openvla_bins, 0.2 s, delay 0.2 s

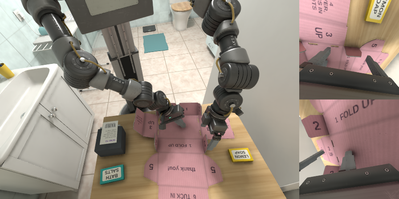R 167 127 696, 66 59 46, -73 40 55, 0. L 245 153 596, -7 78 62, -9 62 -78, 110. Base. Camera 645, -12 -64 -76

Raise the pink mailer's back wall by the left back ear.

128 128 128 128 128 128 1 131 129 140 134 128 129 255 128 128 128
